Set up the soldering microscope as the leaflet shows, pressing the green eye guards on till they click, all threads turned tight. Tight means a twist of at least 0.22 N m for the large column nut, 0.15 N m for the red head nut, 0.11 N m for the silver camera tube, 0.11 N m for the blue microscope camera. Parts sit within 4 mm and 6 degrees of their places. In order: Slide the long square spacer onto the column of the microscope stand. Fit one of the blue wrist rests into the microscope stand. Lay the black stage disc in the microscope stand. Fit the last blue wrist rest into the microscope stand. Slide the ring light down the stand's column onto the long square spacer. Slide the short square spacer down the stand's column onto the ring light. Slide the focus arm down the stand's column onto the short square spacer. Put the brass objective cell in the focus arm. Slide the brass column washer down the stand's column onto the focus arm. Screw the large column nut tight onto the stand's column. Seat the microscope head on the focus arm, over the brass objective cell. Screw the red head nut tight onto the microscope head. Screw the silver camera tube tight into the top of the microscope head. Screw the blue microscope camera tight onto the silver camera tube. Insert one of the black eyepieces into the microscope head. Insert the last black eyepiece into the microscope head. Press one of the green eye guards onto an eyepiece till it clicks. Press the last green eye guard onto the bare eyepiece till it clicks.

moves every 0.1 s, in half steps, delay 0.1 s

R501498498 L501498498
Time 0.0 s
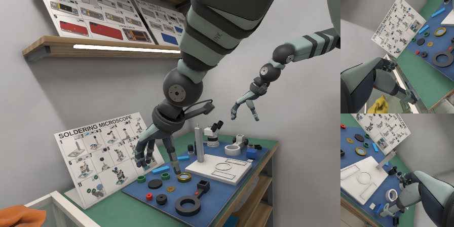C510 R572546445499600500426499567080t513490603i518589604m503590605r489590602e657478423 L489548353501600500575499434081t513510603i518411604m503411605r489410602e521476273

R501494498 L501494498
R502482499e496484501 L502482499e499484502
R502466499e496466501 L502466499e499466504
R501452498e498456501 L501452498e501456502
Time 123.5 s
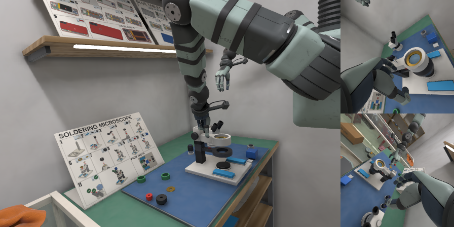C510 R567518494500600500428500431042t513512604i520567605m506567605r492534555e644450477 L526560431507600498491499400032t513492592i513430594m505464562r492466556e510461359

L422550462500490494500t500499499i500499500
L422550460500492494500t500497499i500502501m500500499r500500499
L420550461498490494500t500501499i500501499m500499500r500501500
L420552461498490494500t500499500i500503498r500501500
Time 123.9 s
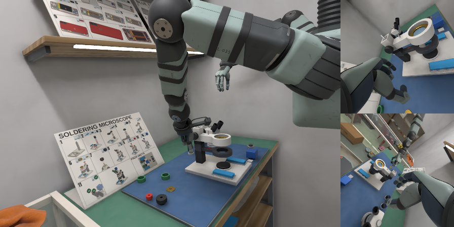C510 R567518494500600500428500431042t513512604i520567605m506567605r492534555e645450477 L507573422513599499499499400030t513490591i513431592m505463562r492467555e503471352

L422552462500490494500t500497499i500504498m500500499r500500499
L427556465503490495500t500499500i500501500m500501500r500499500e478560479
L436562469501492496500e480564487
L457560476501494496500m500500501r500500501
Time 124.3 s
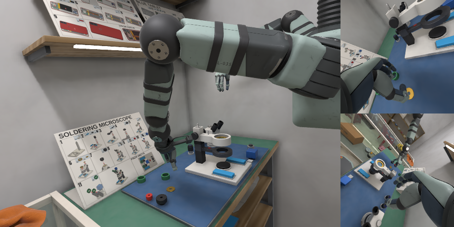C510 R567518494500600500428500431042t513512604i520567605m506567605r492534555e645450477 L494584415517599500505499400027t513488591i513433591m505464562r492466555e499483347

L476550488501494498500t500501500i500499500
L493530496
L500510500
hold
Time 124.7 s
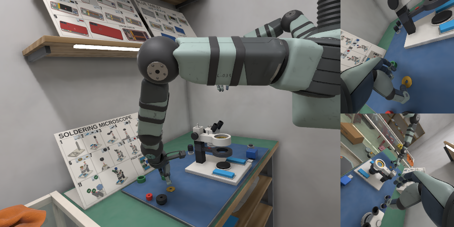C510 R567518494500600500428500431042t513512604i520567605m506567605r492534555e645450477 L490592414518598501507500400028t513489591i513432591m505463563r492466556e497489348

hold
hold
hold
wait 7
L502512499
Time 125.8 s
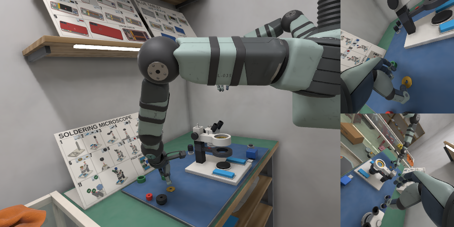C510 R567518494500600500428500431042t513512604i520567605m506567605r492534555e645450477 L490592414518598501507500400028t513489591i513432591m505463563r492466556e497489348

L502526499
L502536499499500498500
L502536499
L501530498
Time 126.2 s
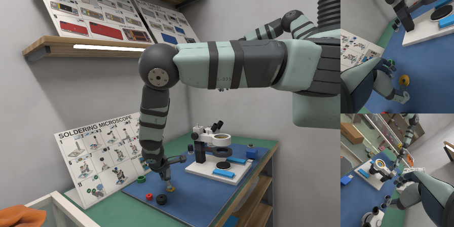C510 R567518494500600500428500431042t513512604i520567605m506567605r492534555e645450477 L490598414518598500507499400028t513489591i513432591m505463563r492466556e497494350

L501522498
hold
L502502499
hold
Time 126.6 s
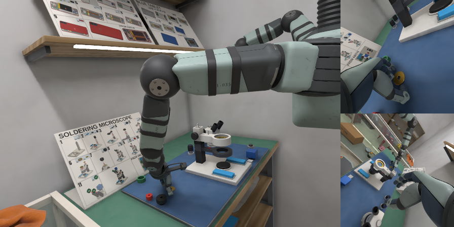C510 R567518494500600500428500431042t513512604i520567605m506567605r492534555e645450477 L490602414518598500507499400028t513489591i513432591m505463563r492466556e497497351

hold
Lt500498500i500502500
Lt501495500i501505500
hold
Lt501496500i501505500
Lt500498500i500505500
